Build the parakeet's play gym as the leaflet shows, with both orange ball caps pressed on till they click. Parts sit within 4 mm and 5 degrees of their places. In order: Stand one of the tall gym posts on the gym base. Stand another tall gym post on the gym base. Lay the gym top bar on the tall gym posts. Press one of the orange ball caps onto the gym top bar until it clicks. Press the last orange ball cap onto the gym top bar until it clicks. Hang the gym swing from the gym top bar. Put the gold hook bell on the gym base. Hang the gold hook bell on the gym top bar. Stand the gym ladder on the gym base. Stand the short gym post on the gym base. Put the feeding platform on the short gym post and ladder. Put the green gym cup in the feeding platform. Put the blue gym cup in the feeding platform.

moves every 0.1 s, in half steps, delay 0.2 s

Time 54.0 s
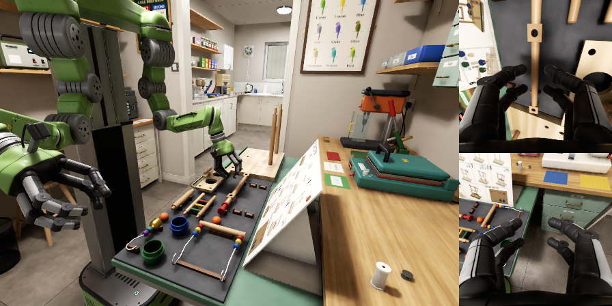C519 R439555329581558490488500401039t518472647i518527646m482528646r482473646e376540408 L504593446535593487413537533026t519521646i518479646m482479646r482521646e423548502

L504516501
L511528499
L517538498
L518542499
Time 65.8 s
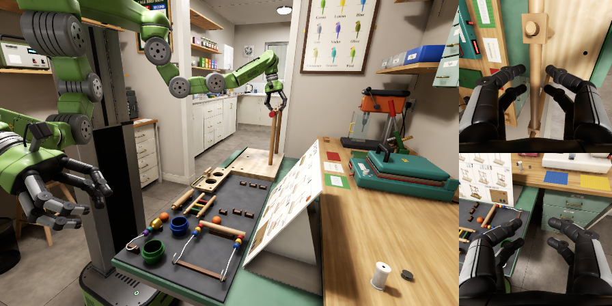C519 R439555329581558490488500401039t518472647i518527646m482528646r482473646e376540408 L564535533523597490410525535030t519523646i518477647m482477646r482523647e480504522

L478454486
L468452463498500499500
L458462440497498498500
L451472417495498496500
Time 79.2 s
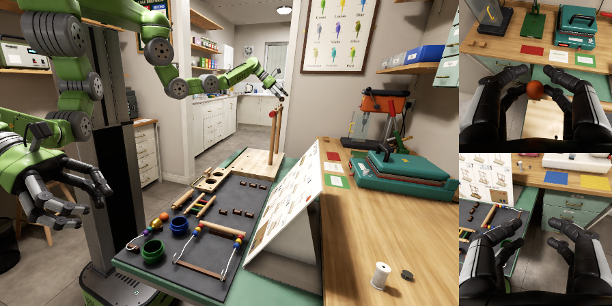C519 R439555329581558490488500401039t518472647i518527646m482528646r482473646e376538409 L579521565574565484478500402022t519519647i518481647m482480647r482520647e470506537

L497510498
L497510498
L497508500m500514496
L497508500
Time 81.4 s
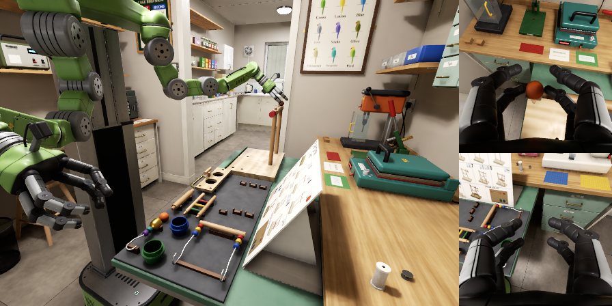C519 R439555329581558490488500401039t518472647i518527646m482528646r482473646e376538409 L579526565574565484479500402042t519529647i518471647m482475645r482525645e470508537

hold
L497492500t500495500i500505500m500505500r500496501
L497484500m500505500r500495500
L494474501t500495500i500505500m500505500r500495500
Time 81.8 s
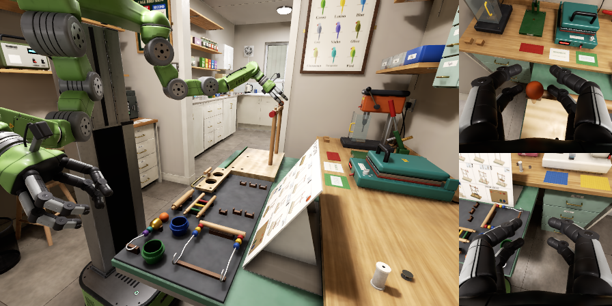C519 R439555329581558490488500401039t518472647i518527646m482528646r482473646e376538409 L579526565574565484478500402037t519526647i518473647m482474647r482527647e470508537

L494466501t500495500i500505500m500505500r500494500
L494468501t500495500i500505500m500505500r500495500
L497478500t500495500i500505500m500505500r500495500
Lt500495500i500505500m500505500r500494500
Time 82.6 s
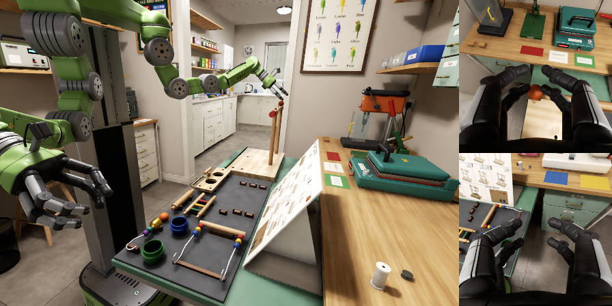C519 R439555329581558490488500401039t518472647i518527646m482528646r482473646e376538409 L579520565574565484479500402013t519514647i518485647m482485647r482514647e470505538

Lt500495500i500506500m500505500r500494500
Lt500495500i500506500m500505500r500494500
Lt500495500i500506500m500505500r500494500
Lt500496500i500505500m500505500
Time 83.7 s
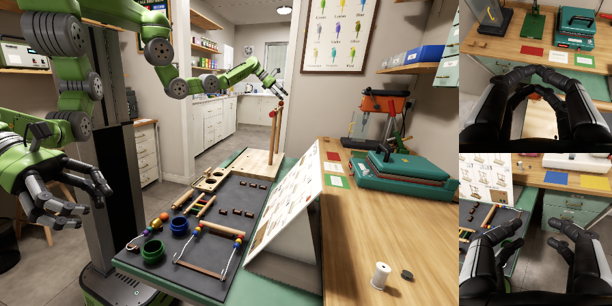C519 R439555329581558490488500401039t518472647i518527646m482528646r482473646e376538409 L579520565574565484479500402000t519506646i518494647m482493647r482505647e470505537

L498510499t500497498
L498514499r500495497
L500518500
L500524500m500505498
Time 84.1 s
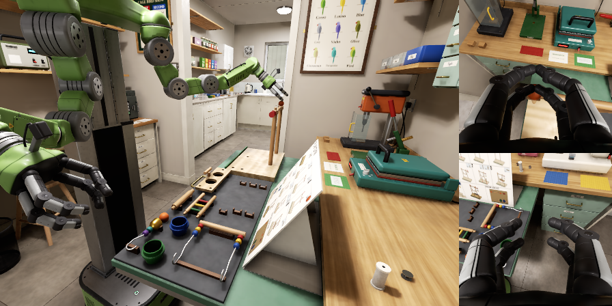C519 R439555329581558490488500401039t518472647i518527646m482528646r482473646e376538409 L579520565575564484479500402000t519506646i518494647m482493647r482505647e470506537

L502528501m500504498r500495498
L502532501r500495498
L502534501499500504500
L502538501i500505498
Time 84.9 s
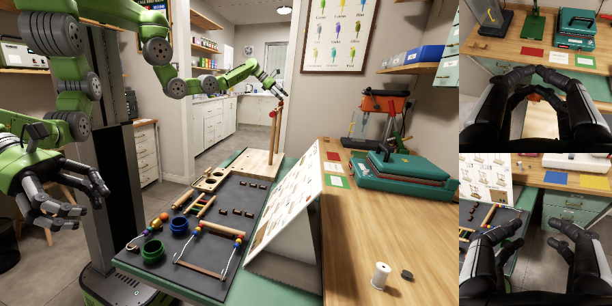C519 R438555329581557490488500401039t518472647i518527646m482528646r482473646e376538409 L579521564576564484479501402000t519506646i518494647m482492646r482505645e470506537

Li500504498e502534501
Lt500498498
hold
Lm500504499
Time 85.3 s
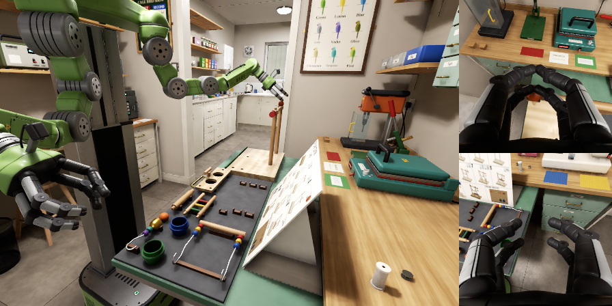C519 R438555329581557490488500401039t518472647i518527646m482528646r482473646e376538409 L579521564576563484479501402000t519506646i518494647m482492646r482505645e471509537

hold
L500538503t500499499i500502498m500503499r500498499
L496530505497500508500t500507501i500493500m500494501r500508501
L485520503495502509500t500519501i500480501m500482501r500521502
L468510493497508510500t500522501i500476501m500477502r500526502
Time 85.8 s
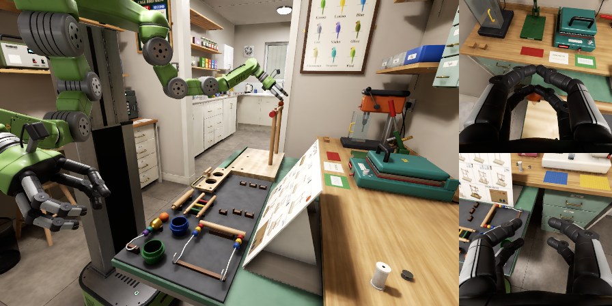C519 R438555329581557490488500401039t518472647i518527646m482528646r482473646e376538409 L578521564575565484479500402004t519511646i518491646m482492644r482507645e471508537

L451506475496514512500m500476503r500521501
L434512452493522512500i500491500m500481502r500510500
L422526435492530514500m500487501e465518483
L416540423492534517500m500499500e466522479
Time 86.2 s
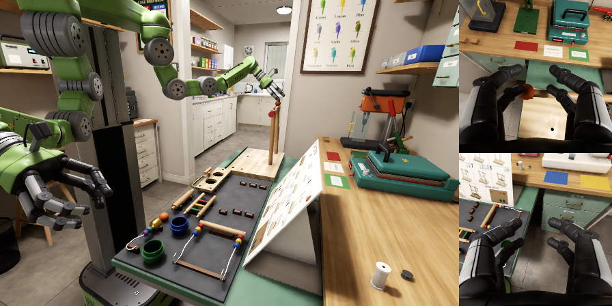C519 R439555329581558490488500401039t518472647i518527646m482528646r482473646e376538409 L568522557567569474468496405044t519530647i518470647m482463647r482530647e467508536

L424528419493536512500t500499500m500505500r500499500e471518478
L427532414492538514500m500507500
L430534411490540513500
L433534410491540511500i500501500m500505500r500499500
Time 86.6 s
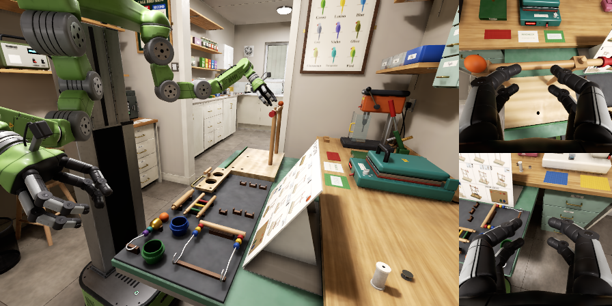C519 R439555329581558490488500401039t518472647i518527646m482528646r482473646e376537409 L554529542555573458449489415044t519530647i518470647m482466647r482530647e459513531

L434536409491540511500
L437538408491540511500
L437540408490540510500
L439540408491538508500
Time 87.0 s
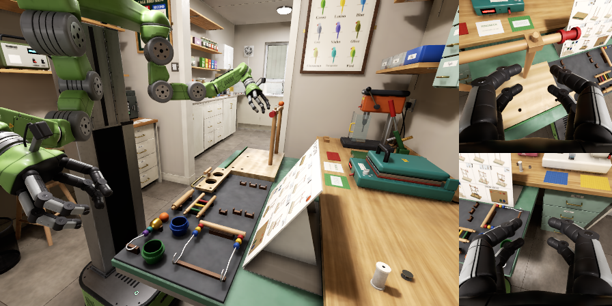C519 R439555329581558490488500401039t518472647i518527646m482528646r482473646e376537409 L540536523536573442429481432043t519529647i518471647m482471647r482529647e453515525

L441540407491538508500
L442542405490538507500e480512470
L442542405490538507500e484516472
L443542406491538505500e484516472
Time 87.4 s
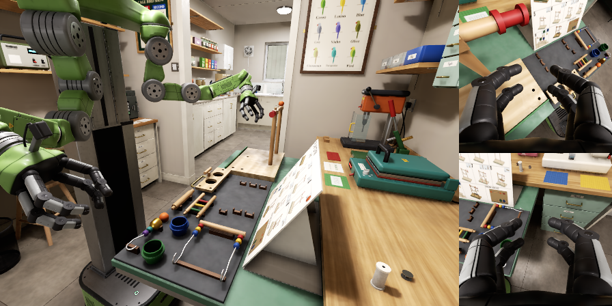C519 R439555329581558490488500401039t518472647i518527646m482528646r482473646e376538409 L526546502513570430414473456042t519529647i518471647m482471647r482529647e448517518

L443542406491536505500e484514472
L443544406489534504500e484518472
Re500500500 L442544405490534503500e482524474
L442542405489534501500
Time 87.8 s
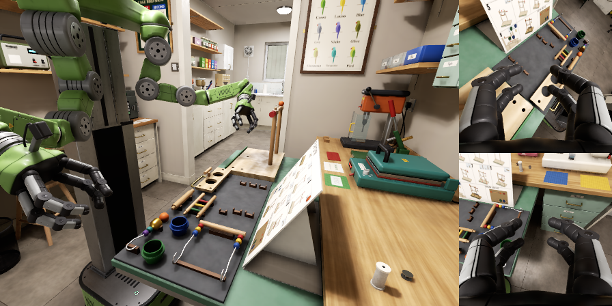C519 R439555329581558490488500401039t518472647i518527646m482528646r482473646e376538409 L516554484495567426408469477042t519529647i518471647m482471647r482529647e444521512

L442542405490532500500
L442542408490530500500
L441542407490528500500
L439540408490526497500
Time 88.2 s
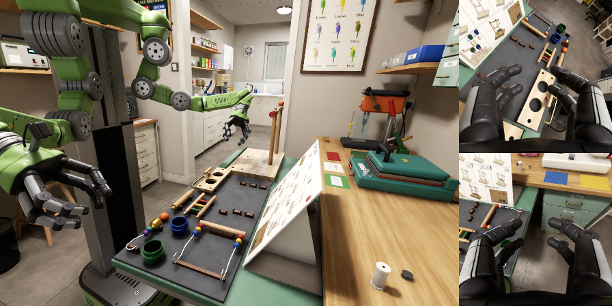C519 R439555329581558490488500401039t518472647i518527646m482528646r482473646e376538409 L504563465478562425406467501042t519529647i518471647m482471647r482529647e441526507

L437542408490526497500
L437540411489524494500
L435540410489522494500
L434538412490520493500
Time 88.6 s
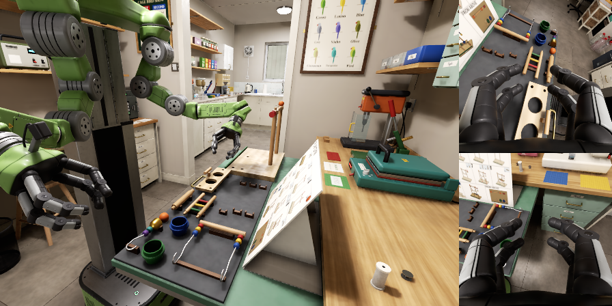C519 R439555329581558490488500401039t518472647i518527646m482528646r482473646e376538409 L491571446465558426407470521042t519529647i518471647m482471647r482529647e436531503

L431538412490520493500
L430536414490518490500
L427536414490516490500
L425534417490514490500
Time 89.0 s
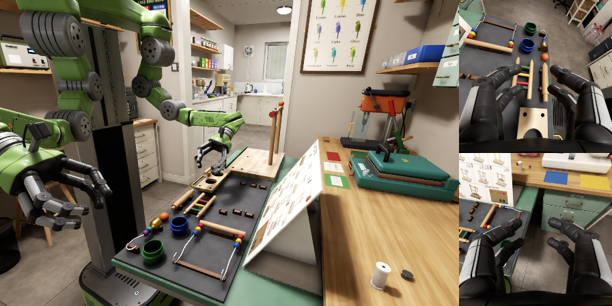C519 R439555329581558490488500401039t518472647i518527646m482528646r482473646e376538409 L475580425457555429410478537042t519529647i518471647m482471647r482529647e432536501

L424532419490514487500
L421532419491512485500
L421530422491510485500
L423528426491508485500
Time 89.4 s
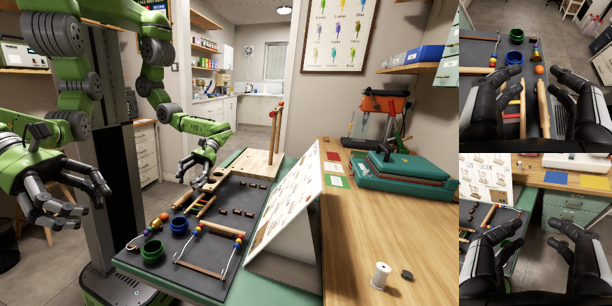C519 R439555329581558490488500401039t518472647i518527646m482528646r482473646e376538409 L461587410454555430412486546042t519529647i518471647m482471647r482529647e428540499

L432522435491506485500
L448516453493502490500
L468508473495500494500
L485504491498500496500
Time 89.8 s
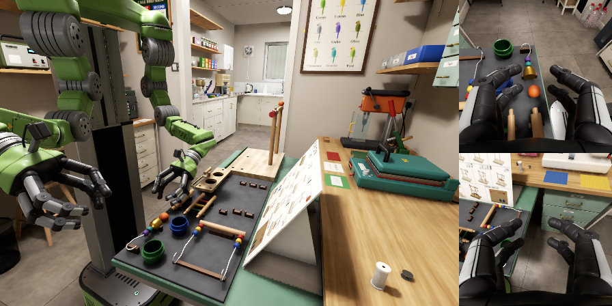C519 R439555329581558490488500401039t518472647i518527646m482528646r482473646e376538409 L447592396456556430414496551042t519529647i518471647m482471647r482529647e425542498

hold
L499498502
hold
hold
hold
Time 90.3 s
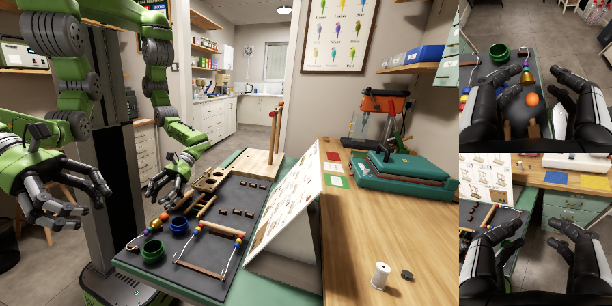C519 R439555329581558490488500401039t518472647i518527646m482528646r482473646e376538409 L445592395457556429414498551042t519529647i518471647m482471647r482529647e425543498

L500498503
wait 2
L500506503
L502516504
L504528505500500497500
L505536506501500496500
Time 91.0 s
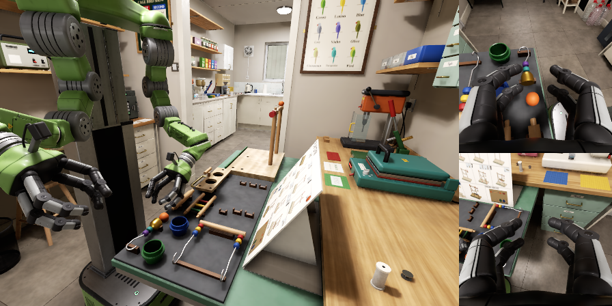C519 R439555329581558490488500401039t518472647i518527646m482528646r482473646e376538409 L445594395457556429414498551042t519529647i518471647m482471647r482529647e425543498

L505540504501500496500
L503538502
L500532503
L500526503
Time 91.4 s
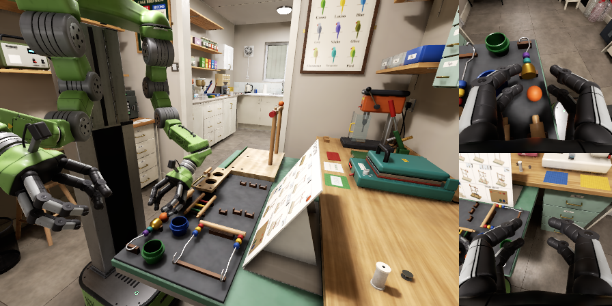C519 R439555329581558490488500401039t518472647i518527646m482528646r482473646e376538409 L446602395458557429414500551042t519529647i518471647m482471647r482529647e426545497

L500518503
L499512502
hold
L498502503
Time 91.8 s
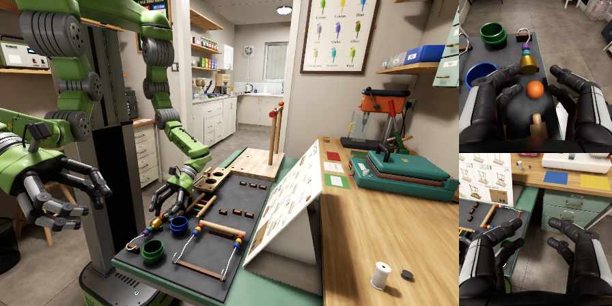C519 R439555329581558490488500401039t518472647i518527646m482528646r482473646e376538409 L447606395458557429414500551042t519529647i518471647m482471647r482529647e427546496

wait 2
Lt500497500i500504500m500504500r500497500
Lt500495500i500506500m500506500r500495500
Lt500495500m500506500r500495500
Lt500495500i500506500m500506500r500495500
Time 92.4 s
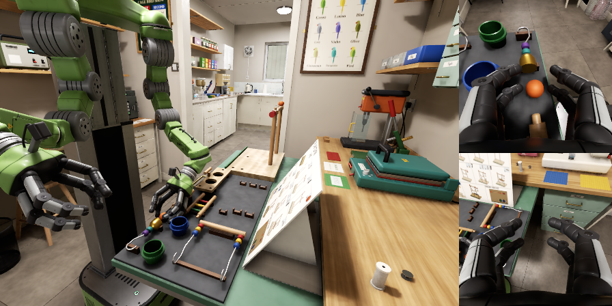C519 R439555329581558490488500401039t518472647i518527646m482528646r482473646e376538409 L446607396458557429414500551037t519527647i518474647m482474647r482527647e427546496

Lt500495500i500505500m500505500r500495500
Lt500498499i500503499m500503499r500497499
Lt500495498i500508497m500509497r500492497
Lt500491497i500513495m500514495r500486495
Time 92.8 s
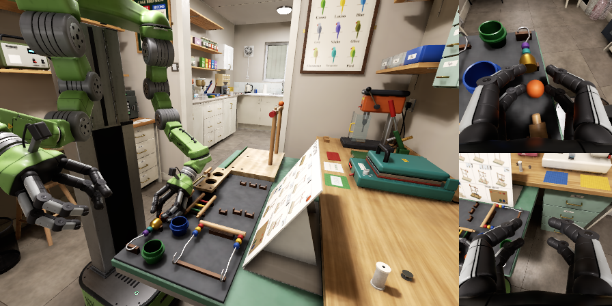C519 R439555329581558490488500401039t518472647i518527646m482528646r482473646e376538409 L446607396458557429414500551026t519521647i518479647m482479647r482522647e427546496

Lt500489497i500516495m500517494r500483495
Lt500493498i500511496r500484495
Lt500506503i500490504m500500501r500499501
Lm500499501
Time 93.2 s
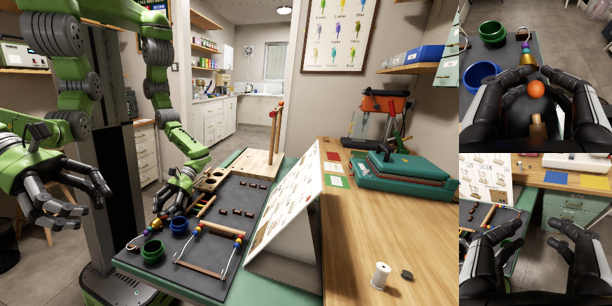C519 R439555329581558490488500401039t518472647i518527646m482528646r482473646e376538409 L446607396458557429414500551000t519511643i518494642m482481646r482520646e427546496

hold
hold
Lm500502499r500497500
hold
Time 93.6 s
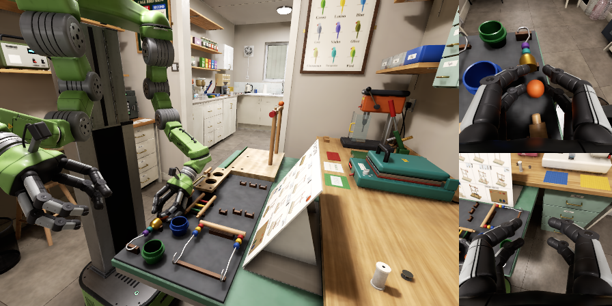C519 R439555329581558490488500401039t518472647i518527646m482528646r482473646e376538409 L446607396458557429414500551021t519519647i518482646m482479647r482521647e427546496

L499494502
L499488502m500503499r500497499
L502476504r500496499
L507460508
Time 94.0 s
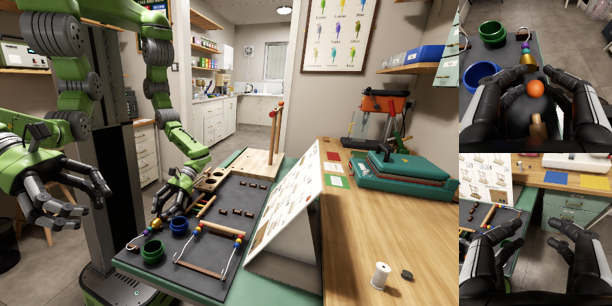C519 R439555329581558490488500401039t518472647i518527646m482528646r482473646e376538409 L446606396458557429414500551022t519519647i518481647m482479647r482521648e426545497

L521446521500498503500r500496499
L539442538501498508500m500504499r500496498
L557442554502496514500
L571444565503494515500
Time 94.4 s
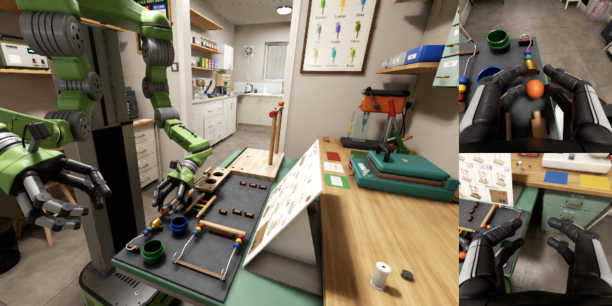C519 R439555329581558490488500401039t518472647i518527646m482528646r482473646e376538409 L449598398458557429413499550022t519519647i518481647m482479647r482520647e426543499

L576446571505492516500m500505499e519488502
L575446573506490515500m500505498r500496499
L574442574505488514500
L571440575506488512500m500505498r500495499
